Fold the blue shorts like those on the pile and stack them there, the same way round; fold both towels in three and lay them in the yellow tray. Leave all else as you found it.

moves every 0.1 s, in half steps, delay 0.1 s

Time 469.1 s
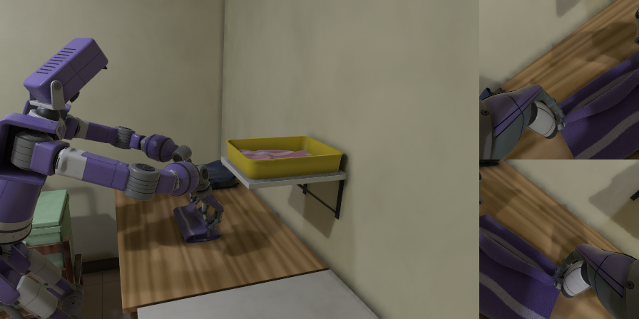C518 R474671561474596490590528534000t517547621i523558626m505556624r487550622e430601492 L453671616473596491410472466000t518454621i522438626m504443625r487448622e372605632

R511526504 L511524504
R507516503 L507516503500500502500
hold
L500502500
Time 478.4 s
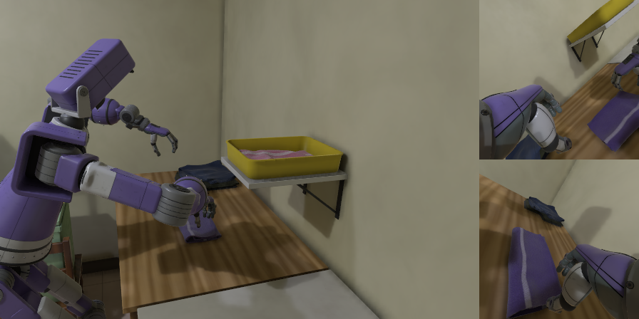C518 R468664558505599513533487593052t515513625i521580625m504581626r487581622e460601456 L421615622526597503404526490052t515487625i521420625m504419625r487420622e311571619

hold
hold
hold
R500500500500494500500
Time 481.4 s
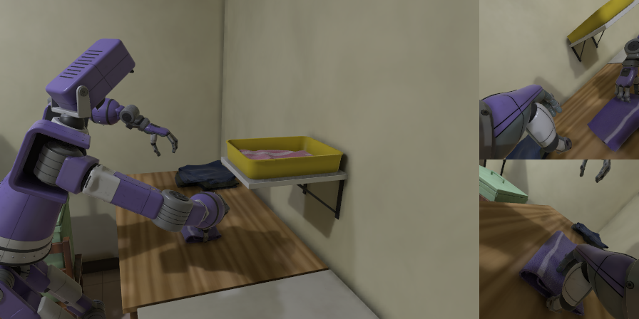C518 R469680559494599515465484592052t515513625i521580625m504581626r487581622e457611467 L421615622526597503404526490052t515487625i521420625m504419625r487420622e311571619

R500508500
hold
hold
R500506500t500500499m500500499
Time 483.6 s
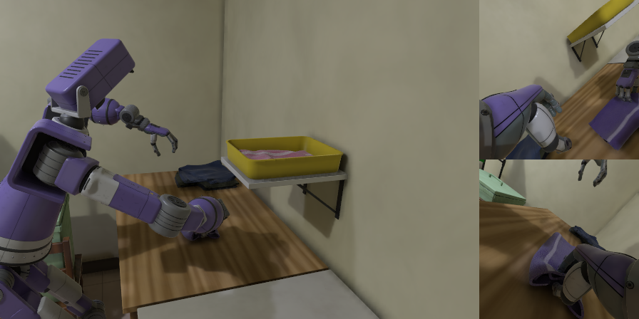C518 R469681560492597521465477591020t516532623i521566624m504568624r487569621e455615466 L421615622526597503404526490052t515487625i521420625m504419625r487420622e311571619

R500506500505500503500t499496502i500501501r500497500
R500508500507500503500t500504500i500497499m500499500r500494500
R500510500507500503500t501519495i499489497m500495499r500493500
R498510502509498503500t503532487i499481494m500490497
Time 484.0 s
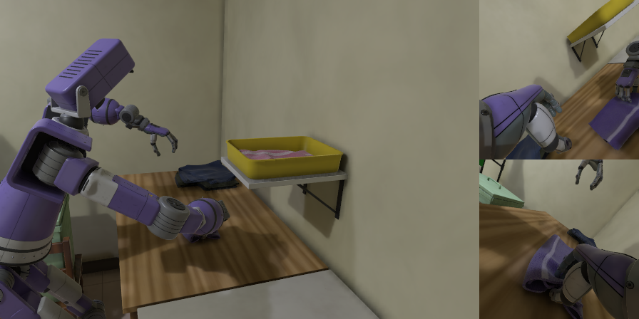C518 R469681560491596525466473590023t516529624i521567625m504567625r487566622e454616466 L421615622526597503404526490052t515487625i521420625m504419625r487420622e311571619

R498504502510498502500t505536481i499478491m500487495r500497500
R498504500511500504500t505531482i499478491m500488495r500497500
R500506500511500504500i499477491
R500506502509500505500t505529483i500477490m501487495
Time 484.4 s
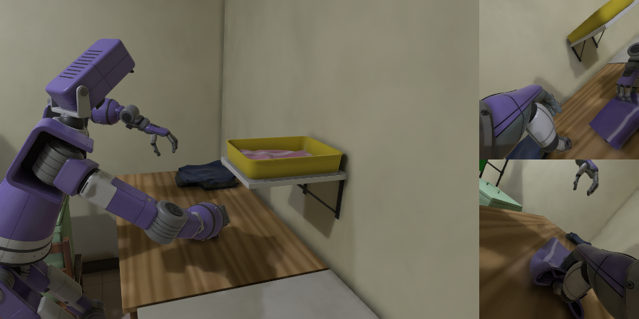C518 R468681561488594532466466588005t516542620i520562624m504564624r487561622e452620465 L421615622526597503404526490052t515487625i521420625m504419625r487420622e311571619

R500506502507500503500t505530483i501476490r500498500
Ri500475490m501486495r500497500
R498506500t504530482
Rt503531482m500485494
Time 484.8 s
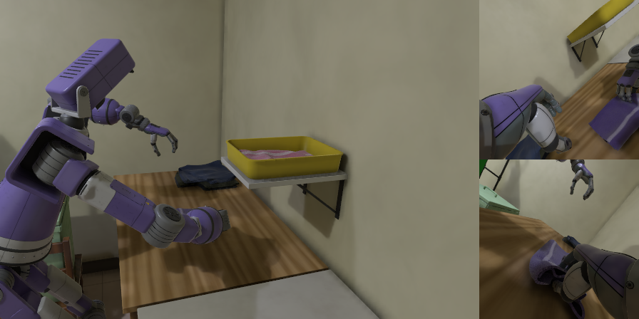C518 R468681562486592537467461586005t518543621i525562625m504564625r487560622e451622465 L421615622526597503404526490052t515487625i521420625m504419625r487420622e311571619

R498506500500500500500t502532481r500497499
R498506500i493476489
Rt502532481m501485494
hold
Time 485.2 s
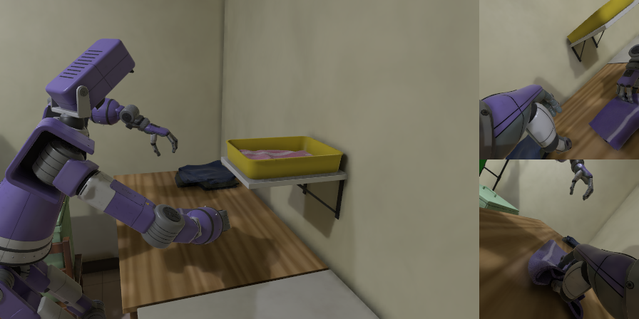C518 R468681562486592537467460586004t520543621i527561625m504563625r487558622e451622465 L421615622526597503404526490052t515487625i521420625m504419625r487420622e311571619

hold
hold
R494494503
R493478509r500498500
R492460513498500498500
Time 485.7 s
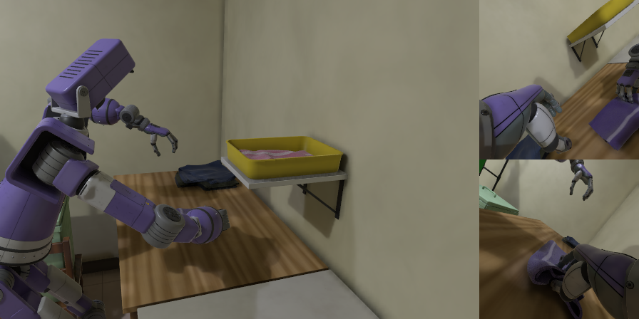C518 R468680562486592537467461586004t520543621i528561625m505563626r487557622e451622465 L421615622526597503404526490052t515487625i521420625m504419625r487420622e311571619

R489446518496500499500i491476489
R485440522494504499500
R480438525491506497500t501533480e528448498
R476436526491506497500m500485493e529438502
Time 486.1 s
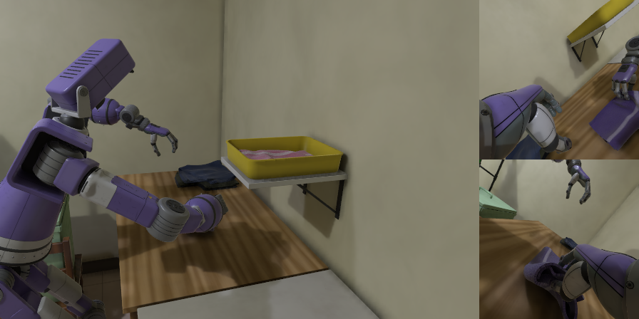C518 R465670566488593534469464588004t520542621i528561625m505563626r487556622e454616464 L421615622526597503404526490052t515487625i521420625m504419625r487420622e311571619

R475434524491508497500
R475434520491512497500i492475489
R474434518490516500500
R476432518490518500500e522404515
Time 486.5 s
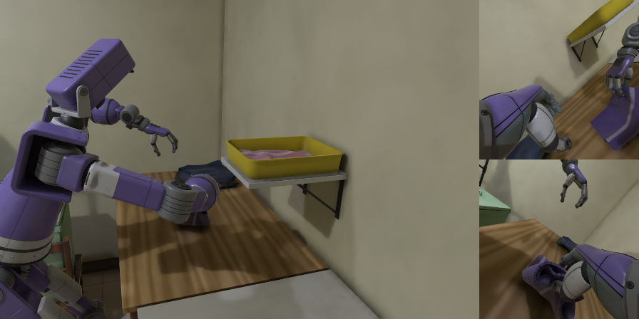C518 R460656571493596528474471592004t518543621i523561625m505562625r487556622e460603465 L421615622526597503404526490052t515487625i521420625m504419625r487420622e311571619

R474432518490520500500i499473488
R474432516490520500500t505534480m500486494
R474432514490522501500r501499500
R475432512488522502500m500485494
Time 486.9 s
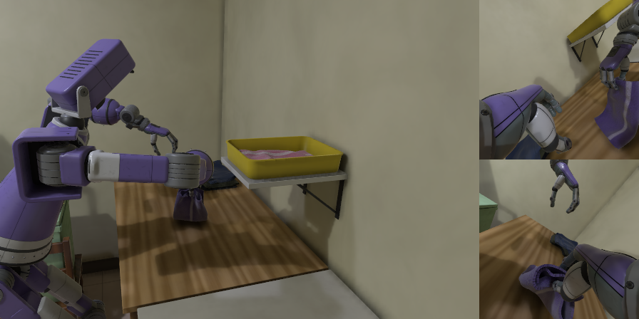C518 R456642574497598522487478597004t517542621i522561626m505562625r487556622e464582468 L421615622526597503404526490052t515487625i521420625m504419625r487420622e311571619

R479430511488522500500t504535479r500498500
R483432511490522500500i498473487e489434520
R485428508490522500500m500484493e487434518
R491430505488520500500t505536478e484438515
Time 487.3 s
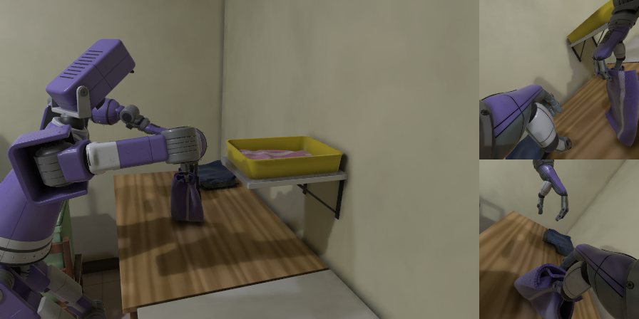C518 R452628576500599514503486599004t516542622i521561626m505561626r487555622e462566473 L421615622526597503404526490052t515487625i521420625m504419625r487420622e311571619

R497426505488518500500e482444517
R503428504486518502500e482448513
R508434501486516504500e483458511
R512434500488514502500i500473487e483458507
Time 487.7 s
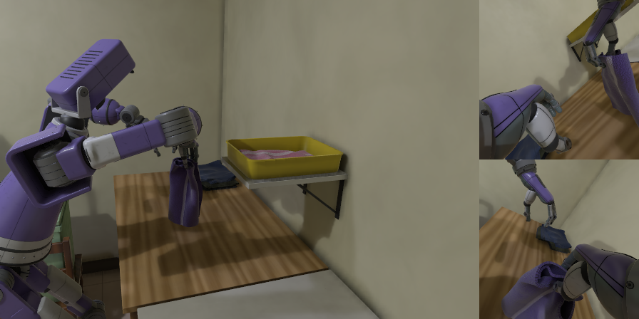C518 R451613576501600505516495599004t515542622i519560625m504561625r487555622e459554476 L421615622526597503404526490052t515487625i521420625m504419625r487420622e311572619

R512450498490510501500
R510460499494508501500
R508474499496506501500
R504486499
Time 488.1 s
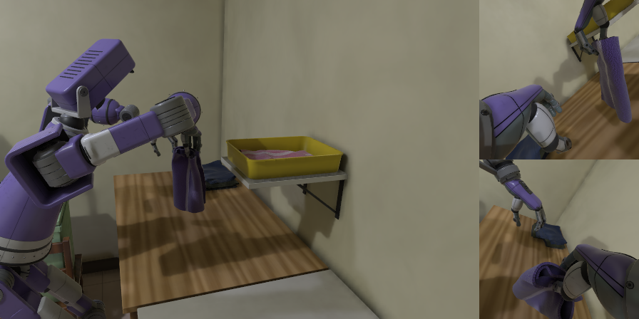C518 R454603575500600499523501597004t516541622i522560625m504561626r487555622e456548478 L421615622526597503404526490052t515487625i521420625m504419625r487420622e311571619

R502494500498502500500
hold
hold
hold
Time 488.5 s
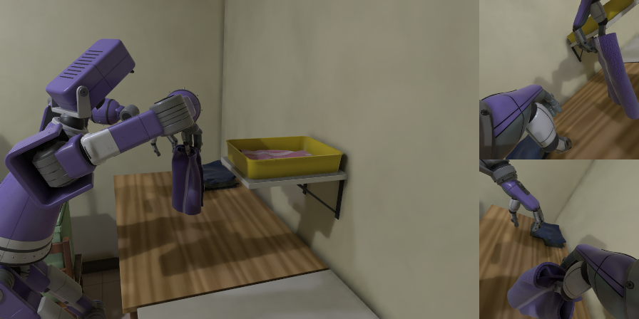C518 R454602575500600498524502597004t516541622i522560625m504561626r487555622e456547478 L421615622526597503404526490052t515487625i521420625m504419625r487420622e311571619

hold
hold
R500502502
hold
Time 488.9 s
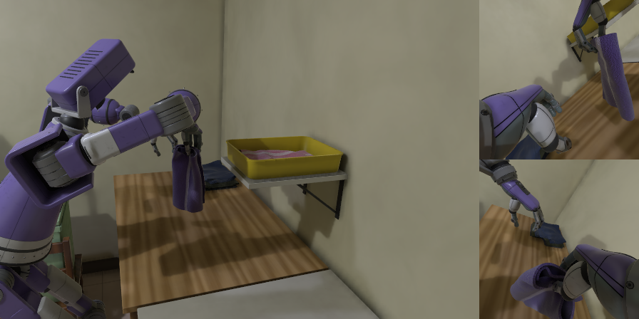C518 R454602575500600498524502597004t516541622i522560625m504561626r487555622e456547478 L421615622526597503404526490052t515487625i521420625m504419625r487420622e311571619

hold
hold
hold
hold
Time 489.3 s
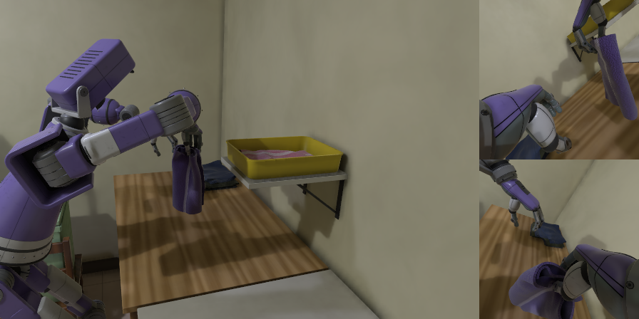C518 R454602576500600498524502597004t516541622i522560625m504561626r487555622e456547478 L421615622526597503404526490052t515487625i521420625m504419625r487420622e311571619

hold
hold
hold
hold
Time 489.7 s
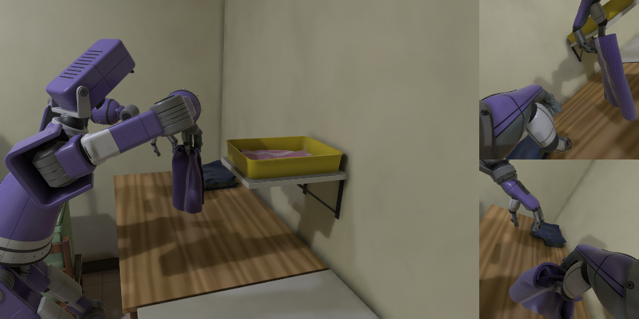C518 R454602576500600498524502597004t516541622i522560625m504561626r487555622e456547478 L421615622526597503404526490052t515487625i521420625m504419625r487420622e311571619

hold
hold
hold
hold
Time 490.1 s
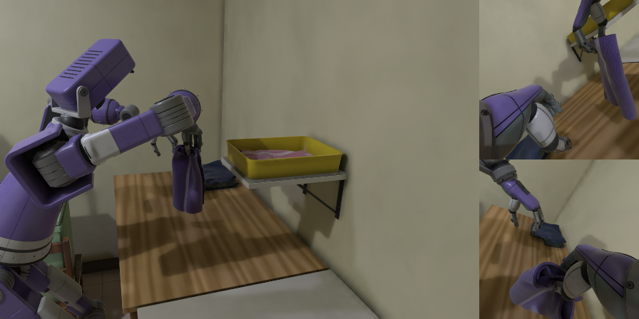C518 R454602576500600498524502597004t516541622i522560625m504561626r487555622e456547478 L421615622526597503404526490052t515487625i521420625m504419625r487420622e311571619

hold
hold
hold
hold
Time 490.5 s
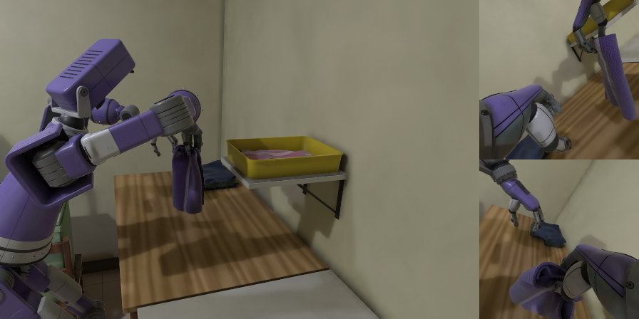C518 R454602576500600498524502597004t516541622i522560625m504561626r487555622e456547478 L421615622526597503404526490052t515487625i521420625m504419625r487420622e311571619

hold
hold
hold
hold
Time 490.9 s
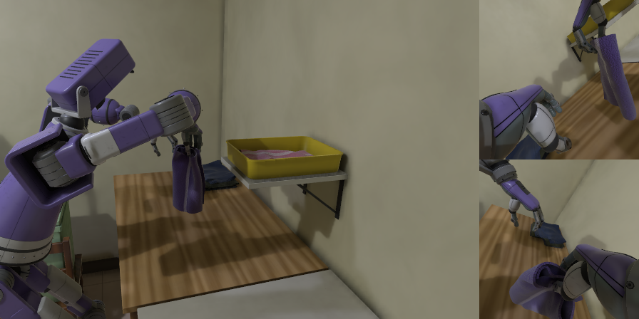C518 R454602576500600498524502597004t516541622i522560625m504561626r487555622e456547478 L421615622526597503404526490052t515487625i521420625m504419625r487420622e311571619

hold
hold
hold
hold
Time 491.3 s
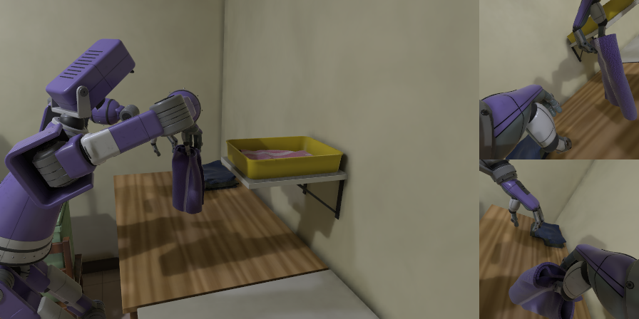C518 R454602576500600498524502597004t516541622i522560625m504561626r487555622e456547478 L421615622526597503404526490052t515487625i521420625m504419625r487420622e311571619

hold
hold
hold
hold
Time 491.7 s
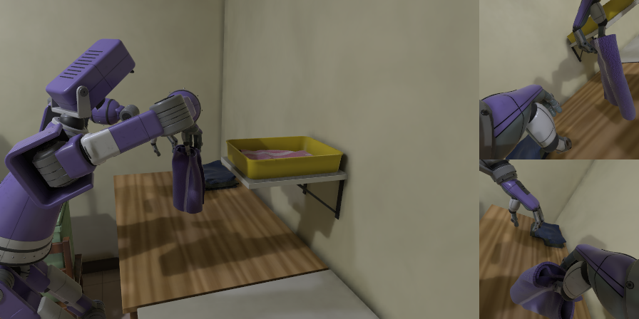C518 R454602576500600498524502597004t516541622i522560625m504561626r487555622e456547478 L421615622526597503404526490052t515487625i521420625m504419625r487420622e311571619

hold
hold
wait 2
R504484497502506498500
R508468497506512497500
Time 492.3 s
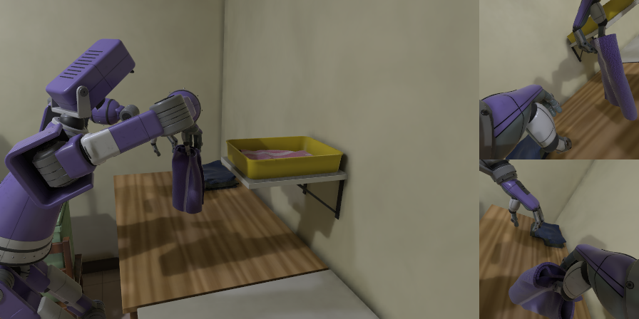C518 R454602576500600498524502597004t516541622i522560625m504561626r487555622e456547478 L421615622526597503404526490052t515487625i521420625m504419625r487420622e311571619

R511450494508518497500
R515442494510522497500e483460482
R517434491511526494500r501498499
R517430489511528494500
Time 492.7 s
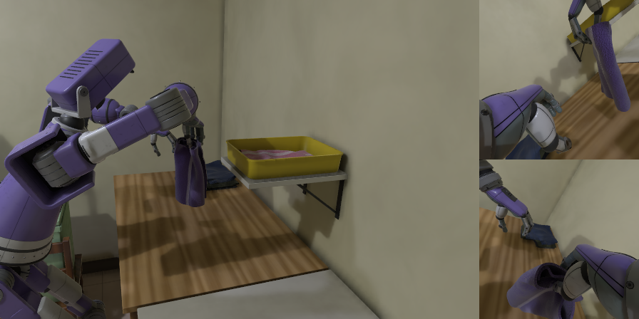C518 R456593575502600503535497594004t515541622i522560625m504561626r487555622e453541476 L421615622526597503404526490052t515487625i521420625m504419625r487420622e311571619

R517426489511528494500
R517426489511528494500r500498499e487478484
R516426487511528494500e492486485
R514426486511528494500e497494490
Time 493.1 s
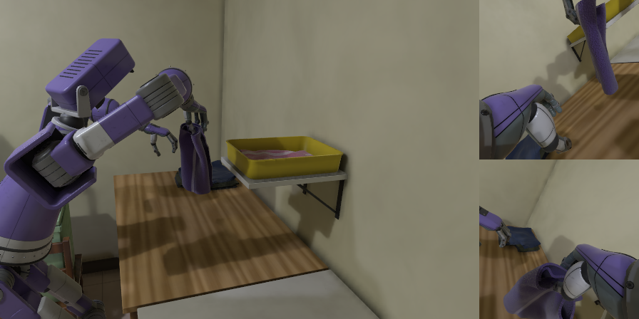C518 R460578573508599510553488584004t515542622i522560625m504561626r487555622e450534472 L421615622526597503404526490052t515487625i521420625m504419625r487420622e311571619

R512426484513524490500e499496490
R512428484512520488500e499496490
R510428484510516486500e497494492
R508428485510516486500e495492495
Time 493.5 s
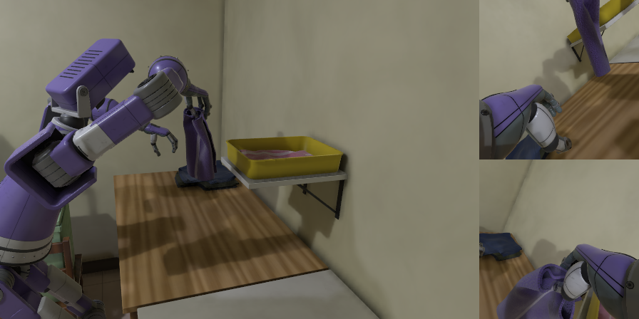C518 R463563570516597517565477572003t514542622i522560625m504562626r487555622e449533469 L421615622526597503404526490052t515487625i521420625m504419625r487420622e311571619

R508426483512518486500e496494499
R509428482512518486500e494492499
R511428480512516486500e496496501
R511428480512516486500e494492501
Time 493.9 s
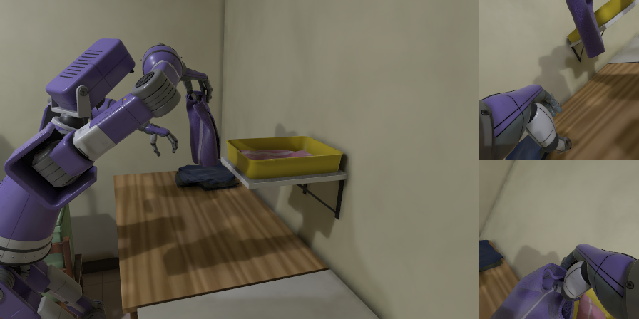C518 R466548567527594522571465561003t513542622i522560625m504562627r487555622e448532469 L421616622526597503404526490052t515487625i521420625m504419625r487420622e311571619

R513430476512520486500i498473487e496496503
R514432474512520486500t508536478e496494501
R522440468510518486500e501502496
R527444464508514485500m501482491e502502488
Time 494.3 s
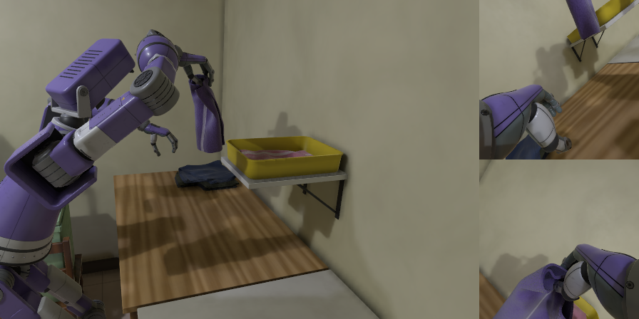C518 R469533562539588525574453548003t512543622i520560625m504562627r487555622e447531469 L421615622526597503404526490052t515487625i521420625m504419625r487420622e311571619

R534450456508512487500
R538452454506512489500
R540458454504510489500
R542462453504508489500
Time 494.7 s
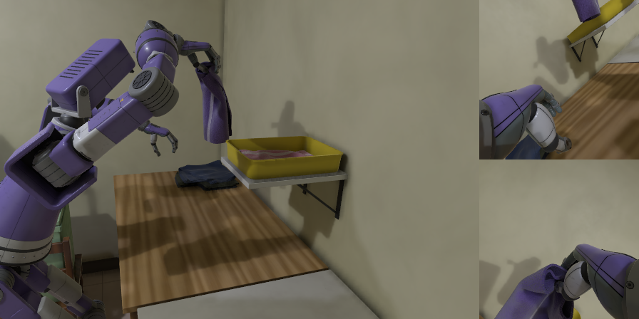C518 R476522553549583526574444538003t512543622i520560625m504563627r487555622e447530465 L421615622526597503404526490052t515487625i521420625m504419625r487420622e311571619

R543468453504508489500e513516476
R549470452506510489500
R554474453506510489500
R554478455504510489500
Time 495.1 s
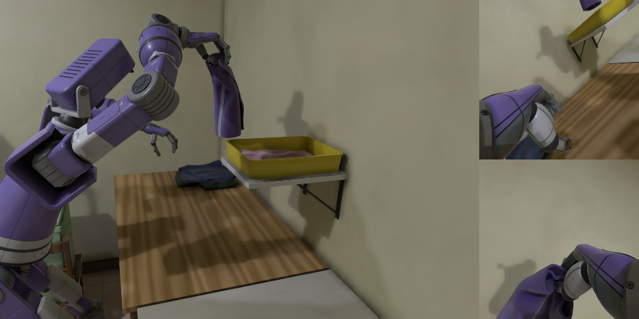C518 R485514543557578525571438532003t512543621i520560625m504563627r487555622e449533460 L421615622526597503404526490052t515487625i521420625m504419625r487420622e311571619

R559484459504508489500
R561490462503504491500
R568494466503500493500
R570492469503500493500
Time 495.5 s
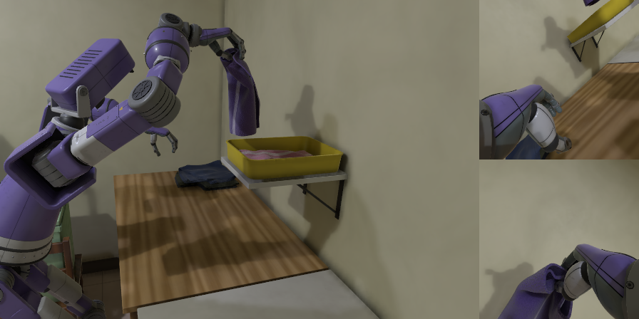C518 R497510535564573524568432526003t512543621i520560626m504563627r487555622e451536454 L421615622526597503404526490052t515487625i521420625m504419625r487420622e311571619

R569494477e505510491
R572496483501500496500
R574498493503500493500t509535479
R573500503503500493500
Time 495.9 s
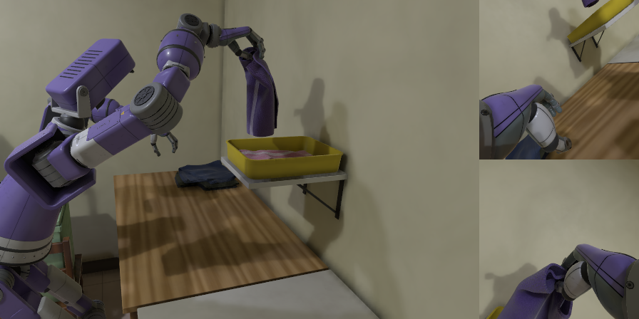C518 R514509529566571525566429526003t512543621i520560626m504563627r487555622e453540453 L421615622526597503404526490052t515487625i521420625m504419625r487420622e311571619

R574502511501500494500
R571506516501500494500
R563508517
R553508514
